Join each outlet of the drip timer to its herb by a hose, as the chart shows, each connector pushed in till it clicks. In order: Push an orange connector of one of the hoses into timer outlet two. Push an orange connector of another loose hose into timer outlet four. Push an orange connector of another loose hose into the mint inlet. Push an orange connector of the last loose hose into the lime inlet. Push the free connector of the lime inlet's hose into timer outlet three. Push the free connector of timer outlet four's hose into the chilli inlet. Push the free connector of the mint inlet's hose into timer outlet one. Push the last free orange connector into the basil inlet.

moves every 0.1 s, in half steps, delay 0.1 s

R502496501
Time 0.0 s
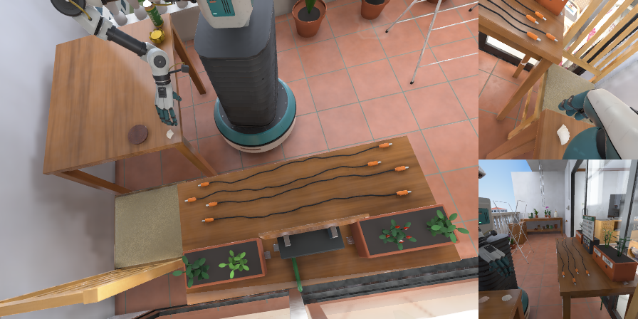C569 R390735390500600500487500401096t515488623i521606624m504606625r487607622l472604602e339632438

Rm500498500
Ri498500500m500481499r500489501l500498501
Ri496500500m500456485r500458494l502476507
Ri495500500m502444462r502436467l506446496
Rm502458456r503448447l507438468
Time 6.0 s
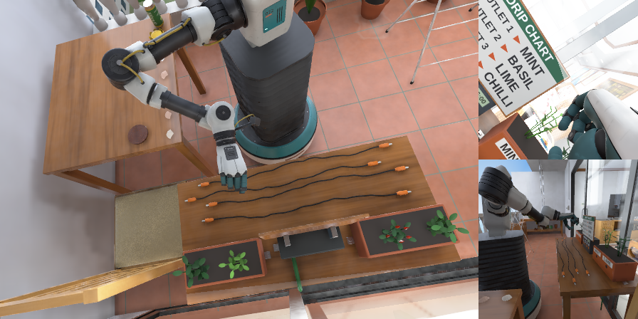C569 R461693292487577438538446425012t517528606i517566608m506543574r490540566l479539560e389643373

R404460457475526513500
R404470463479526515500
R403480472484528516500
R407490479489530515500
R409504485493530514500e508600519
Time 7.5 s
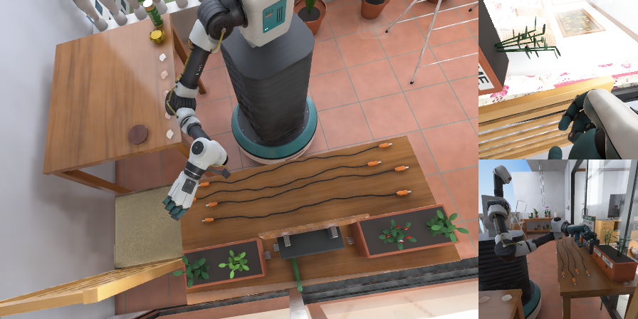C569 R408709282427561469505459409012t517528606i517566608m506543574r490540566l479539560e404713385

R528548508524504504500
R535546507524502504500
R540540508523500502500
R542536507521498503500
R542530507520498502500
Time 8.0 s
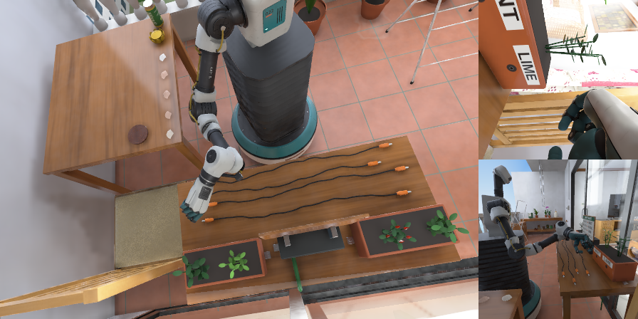C569 R417722284425564485503481402012t517528606i517566608m506543574r490540566l479539560e423724383

R542526507517498501500
R539520506514496501500
R535516505514496501500
R529510504511496501500
R525508505508496501500
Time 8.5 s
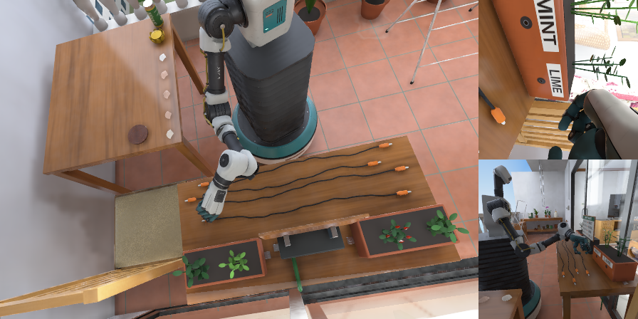C569 R427729285424564492507496400012t517528606i517566608m506543574r490540566l479539560e437728382

R519504505506498500500
R511500504504500499500
hold
R501496502500500500500
R501496502
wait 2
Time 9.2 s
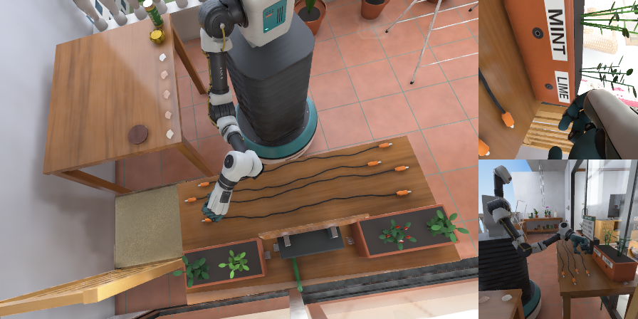C569 R430731285424564494508500400012t517528606i517566608m506543574r490540566l479539560e441729381

hold
hold
R501492504
hold
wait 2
R487534487500496500500
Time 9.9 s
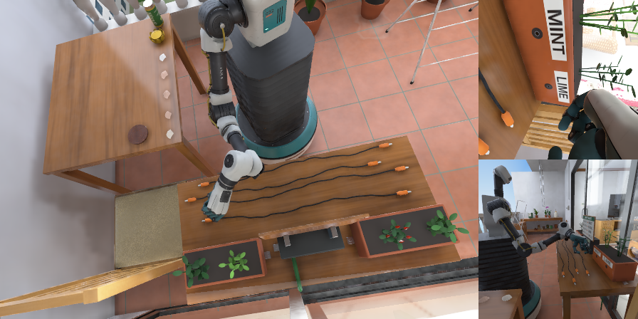C569 R430730286424564494508500400012t517528606i517566608m506543574r490540566l479539560e441729381

R474572472500492500500
R466592466500492500500
R467582467500492500500
R479552481
R493516495
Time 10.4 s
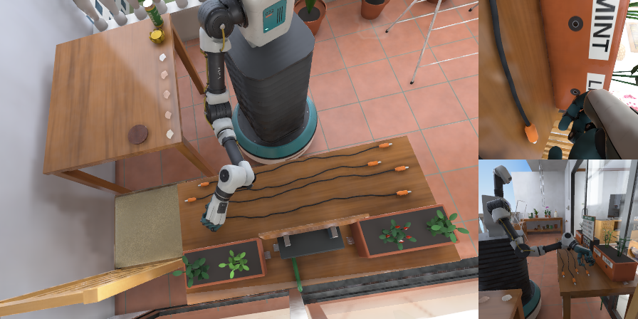C569 R423749278424564490513501401012t517528606i517566608m506543574r490540566l479539560e437729382

R500500503497498500500
hold
hold
R499510498500504500500
R497526497500508500500
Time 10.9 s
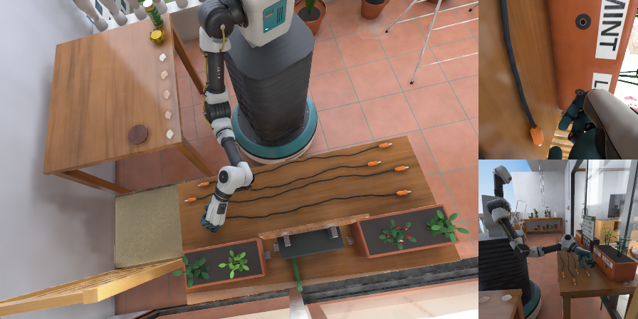C569 R423751278424564490513500401012t517528606i517566608m506543574r490540566l479539560e437729383

R499532498
R501530502
R500516503
R500502503
hold
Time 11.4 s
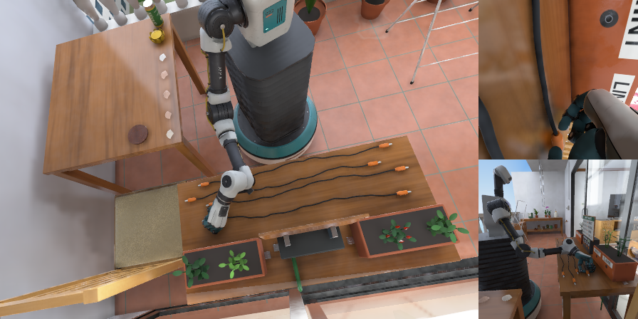C569 R422758277424564492511500401012t517528606i517566608m506543574r490540566l479539560e439729383

Rt501505500i501495500
hold
Rt500504500i501494500
Rt500502500i501494500
Ri500495500
Rt500497500i500499499
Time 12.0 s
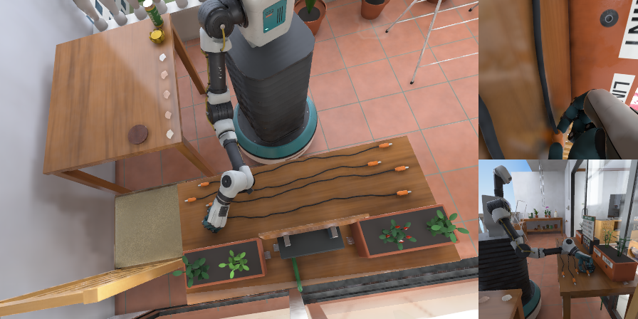C569 R422758277424564492511500401004t518532606i518560609m506543574r490540566l479539560e439729383

Rt501508495i502490493m500500499r500501498l500500498
Rt502519488i504482486m500500497r500500497
Rt503526483i505477482l501500497
Rm500500497r500500497
Rt503527482i505475481m500500497r500500497l501501497
